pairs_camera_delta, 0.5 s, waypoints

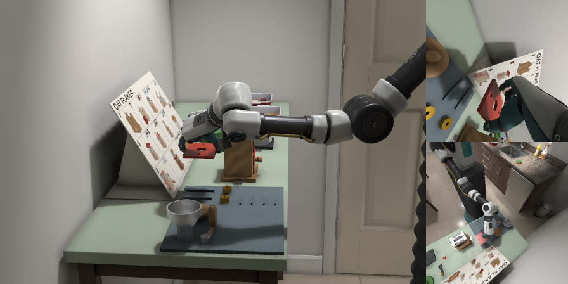R -32 18 1443, 11 53 84, -99 -1 14, 51, tips 16 2 125, 16 90 126, 7 45 63, -10 42 56, -22 42 51. Base. Camera 609, -4 -95 -32

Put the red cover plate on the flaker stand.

position x=+51 y=-120 z=+62 rotation rx=-0.5 ry=+3.6 rz=+1.6 grip=-15 thumb thumb_x=+0 thumb_y=+22 thumb_z=+0 index index_x=+1 index_y=-21 index_z=+0 middle middle_x=+0 middle_y=+0 middle_z=+0 ring ring_x=+0 ring_y=+0 ring_z=+0 little little_x=+1 little_y=-1 little_z=+1 | base forward=+0 left=+0 turn_left=+0.0
